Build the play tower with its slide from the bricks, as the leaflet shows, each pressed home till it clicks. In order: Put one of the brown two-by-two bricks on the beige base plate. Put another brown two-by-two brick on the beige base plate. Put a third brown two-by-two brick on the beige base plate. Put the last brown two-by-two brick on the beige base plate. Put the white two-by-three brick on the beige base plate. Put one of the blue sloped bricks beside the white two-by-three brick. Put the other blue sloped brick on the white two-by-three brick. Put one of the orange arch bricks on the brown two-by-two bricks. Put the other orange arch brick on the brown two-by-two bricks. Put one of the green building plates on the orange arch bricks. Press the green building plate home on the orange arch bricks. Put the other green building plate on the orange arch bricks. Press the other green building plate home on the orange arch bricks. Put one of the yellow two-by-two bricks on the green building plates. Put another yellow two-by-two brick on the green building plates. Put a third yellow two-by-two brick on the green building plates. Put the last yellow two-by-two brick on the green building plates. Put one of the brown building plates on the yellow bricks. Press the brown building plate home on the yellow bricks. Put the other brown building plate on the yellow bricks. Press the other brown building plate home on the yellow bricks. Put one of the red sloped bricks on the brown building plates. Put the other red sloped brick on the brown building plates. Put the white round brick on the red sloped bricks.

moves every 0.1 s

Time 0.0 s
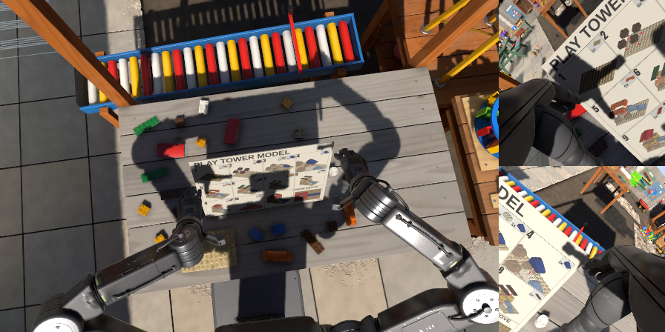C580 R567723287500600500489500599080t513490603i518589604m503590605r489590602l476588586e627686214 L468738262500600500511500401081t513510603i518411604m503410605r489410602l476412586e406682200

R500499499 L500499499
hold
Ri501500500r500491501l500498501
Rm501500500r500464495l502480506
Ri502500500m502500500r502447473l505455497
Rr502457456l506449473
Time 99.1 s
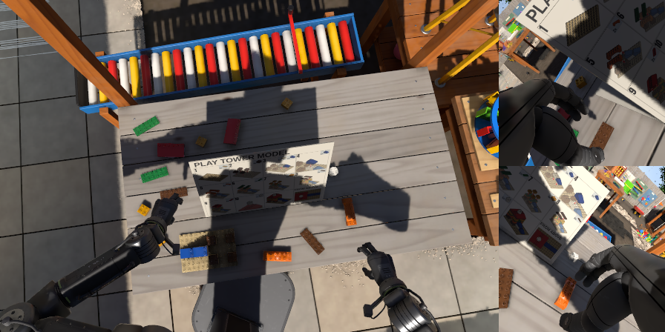C580 R586742227492599508492492599042t513512604i520567605m505567605r491534555l482533550e631677139 L446756263502600502469502405042t513488604i520434605m506433605r492466555l482467548e383687194

R505517526502524497500 L482492538496520498500l500500502e498474528
R504517526501523497500 L484495536497517499500e500478529
R504518524500523497500 L489497524499511499500e501487519
R504519523499523497500 L494498511e501495509
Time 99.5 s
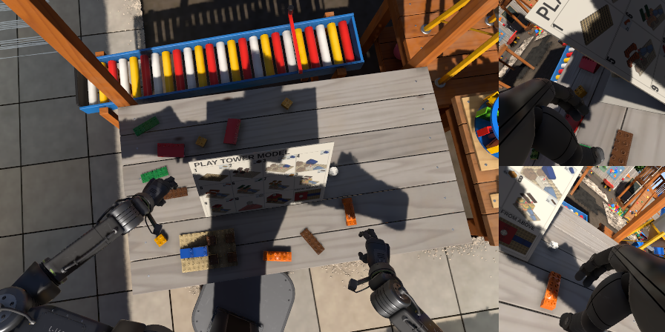C580 R587748237498599510520490598042t513512604i520567605m505567605r491534555l482533550e630686150 L441755274504600498451500413042t513488604i520434605m506433605r492466555l482467550e383679204

R504519520499524498500 Le500499501
R504520519499524498500
R504520518498523499500
R504520518498523499500e485521532
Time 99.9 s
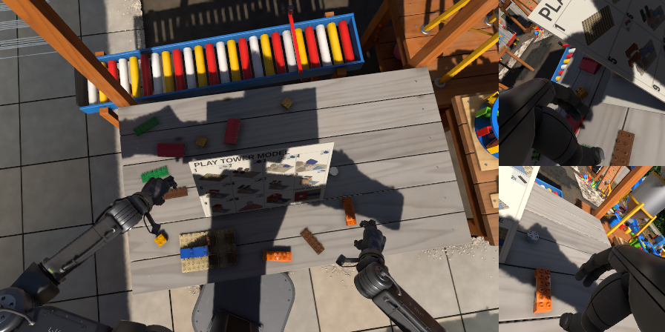C580 R589755245502600509546491588042t513512604i520567605m505567605r491534555l482533550e625696161 L440755274504600498451500413042t513488604i520434605m506433605r492466555l482467550e383679204

R504520517498523499500
R503520516498523499500
R502520514498523501500e486505536
R502520513498522502500e491482548
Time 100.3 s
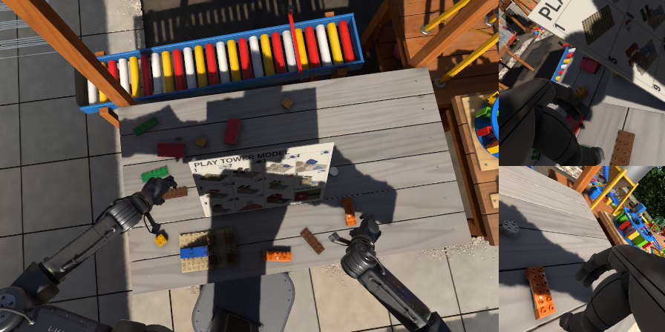C580 R590762251503600505570494572042t513512604i520567605m505567605r491534555l482533550e620702172 L440755274504600498451500413042t513488604i520434605m506433605r492466555l482467550e383678204

R504520513498522501500e492468555
R506519513498523501500e487471552
R506518513498523501500e482481544
R505518513499523502500e479491537
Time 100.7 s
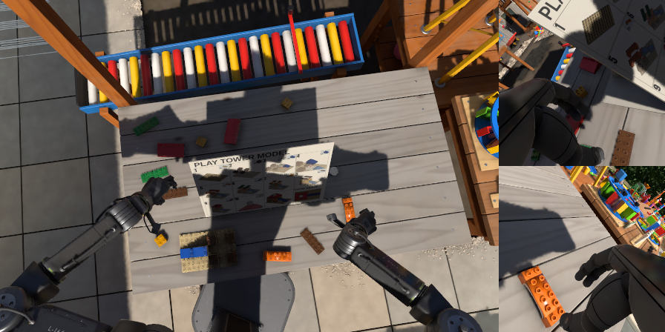C580 R591770256502600502587497550042t513512604i520567605m505567605r491534555l482533550e615693190 L440755274504600498451500413042t513488604i520434605m506433605r492466555l482467550e383678204

R504519513499523502500e477498532
R504519513499523502500e476503527
R503518512499522502500e474505526
R502517510499521501500e474507522
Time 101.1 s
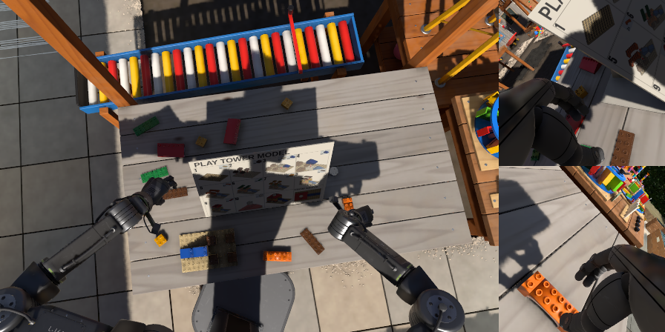C580 R592777261500600500597500523042t513512604i520567605m505567605r491534555l482533550e607693200 L440755274504600498451500413042t513488604i520434605m506433605r492466555l482467550e383679204

R501511507499514500500e481505515
R501505502500507500500
hold
hold
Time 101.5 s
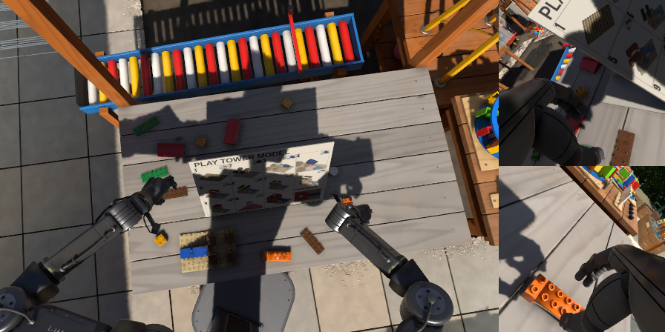C580 R592779262500600500599500514042t513512604i520567605m505567605r491534555l482533550e602694204 L440755274504600498451500413042t513488604i520434605m506433605r492466555l482467550e383679204

R500499499
hold
hold
hold
R501499500 L501499498
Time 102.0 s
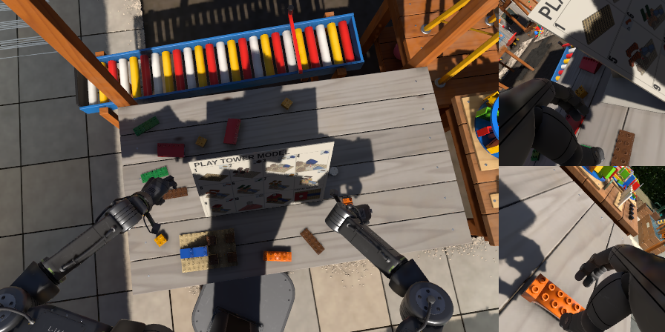C580 R592779262500600500599500514042t513512604i520567605m505567605r491534555l482533550e602694204 L440755274504600498451500413042t513488604i520434605m506433605r492466555l482467550e383678204

hold
hold
hold
R500509498e495501504
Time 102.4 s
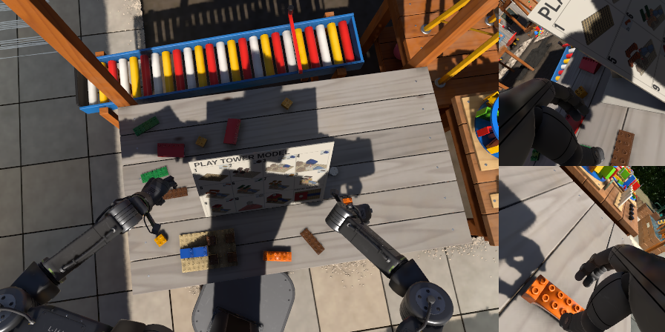C580 R592779263500600500599500514042t513512604i520567605m505567605r491534555l482533550e602694204 L440755274504600498451500413042t513488604i520434605m506433605r492466555l482467550e383679204

R501518498e490504506
R501523498e488508506
R502522498t500503500i500497500m500498500e488510504
R501517498t500505500i500495500m500496500e491510502
